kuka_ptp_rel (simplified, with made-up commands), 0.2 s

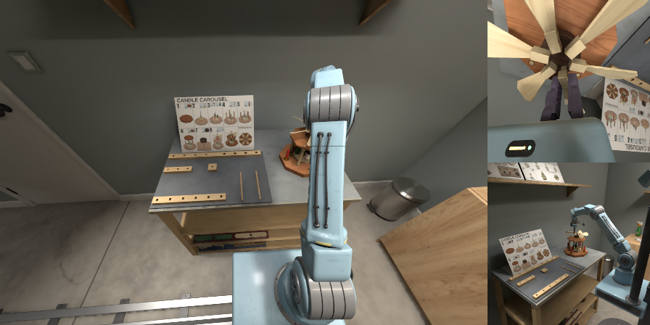R joints 2 41 -23 67 -11 90 -90, 650 -151 229, 0 0 -100, -63 77 0, 11. Torso joints 493. Base. Camera 19 181 660, 68 -3 -73, -5 -100 0

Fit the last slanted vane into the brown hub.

PTP_REL {A1 0.02, A2 0.15, A3 0.07, A4 0.34, A5 0.29, A6 -0.61, A7 0.17}
GRIP(0.0)
